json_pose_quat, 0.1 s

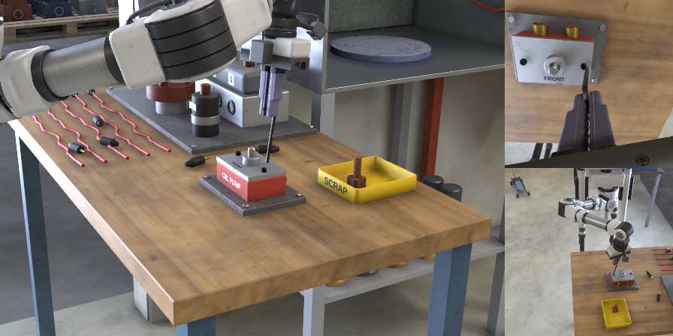R 715 -23 170, -13 -5 -99, 33 -95 1, 4. Base. Camera 111 -1075 528, 45 82 -36, 88 -48 1
{"arm": {"position": [0.715, -0.023, 0.170], "rotation": [0.015, 0.984, 0.164, -0.067], "gripper": 0.004}, "base": [0.000, 0.000, 0.000]}

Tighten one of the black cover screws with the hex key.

{"arm": {"position": [0.708, -0.022, 0.169], "rotation": [0.030, 0.943, 0.321, -0.081], "gripper": 0.000}}
